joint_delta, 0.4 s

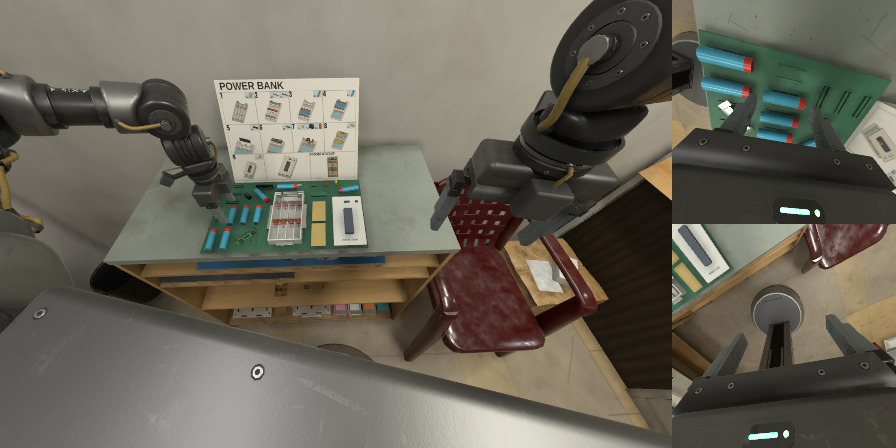R joints 153 21 -118 135 -46 39 -155, 337 -146 1171, 0 0 -100, 0 -100 0, 110. L joints 109 57 -121 113 -72 3 69, 455 406 933, 0 0 -100, 97 25 0, 72. Torso joints 744. Base. Camera 121 15 1430, 57 12 -81, 21 -98 0

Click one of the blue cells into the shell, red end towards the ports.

L477497498490516484494500 B500500500
